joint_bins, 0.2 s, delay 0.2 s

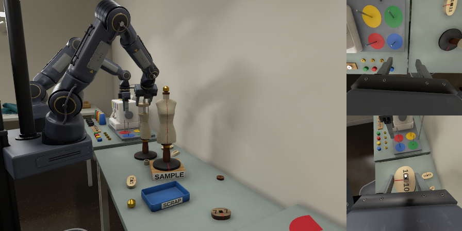R joints 29 21 31 109 11 37 -77, 480 -137 304, 28 59 -76, 90 -43 0, 57. L joints -21 46 -15 78 -10 60 -10, 552 128 233, 0 -1 -100, -42 -91 1, 64. Torso joints 528. Base. Camera -250 -1009 429, 73 66 -17, 67 -75 0

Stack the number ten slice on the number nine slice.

129 134 127 131 127 121 125 127 128 128 128 128 128 128 128 148 128 128 128 128
